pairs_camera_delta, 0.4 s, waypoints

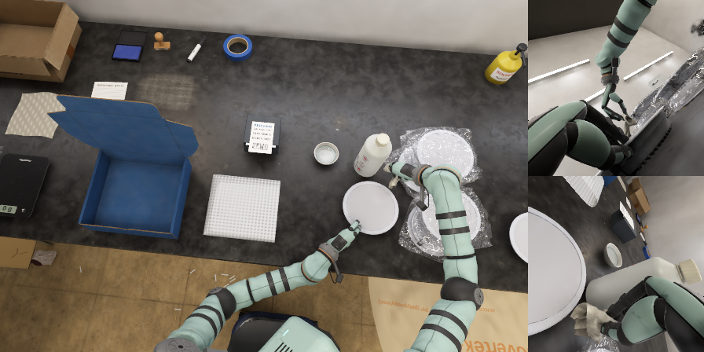R 418 -4 1168, 16 16 97, -79 -58 22, 0, tips 13 31 104, 18 42 105, 3 44 105. L 293 162 1169, 58 -35 74, -39 68 62, 2, tips 14 -30 104, 18 -44 106, 4 -46 104. Base. Camera 1185, 0 -37 -93

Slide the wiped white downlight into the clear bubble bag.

R: position x=+0 y=+2 z=+7 thumb thumb_x=+0 thumb_y=+1 thumb_z=+0 index index_x=+0 index_y=-1 index_z=+0 middle middle_x=+0 middle_y=+0 middle_z=+0 | L: position x=+1 y=+1 z=+2 rotation rx=-0.9 ry=-0.8 rz=+0.4 grip=-2 thumb thumb_x=+4 thumb_y=-33 thumb_z=-18 index index_x=-3 index_y=+23 index_z=-12 middle middle_x=+0 middle_y=+10 middle_z=-5 | base forward=+0 left=+0 turn_left=+0.1
